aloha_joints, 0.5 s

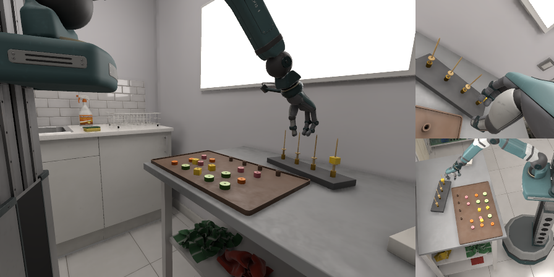R joints 6 55 87 1 0, 721 -55 179, 1 -1 -100, 100 -10 1, 31, tips 15 24 125, 24 69 126, 7 70 125. Torso joints 845. Base. Camera 185 -549 257, 37 92 -16, 93 -37 2
[0.105, 0.962, 1.515, 0.010, -0.009, 0.33, 0.015, 0.024, 0.125, 0.024, 0.069, 0.126, 0.007, 0.070, 0.125, 0.845, 0.000, 0.000, 0.000]

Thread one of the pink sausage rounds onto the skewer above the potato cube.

[0.045, 0.968, 1.821, -0.294, 0.000, 0.33, 0.015, 0.023, 0.125, 0.023, 0.069, 0.126, 0.007, 0.070, 0.125, 0.845, 0.000, 0.000, 0.000]
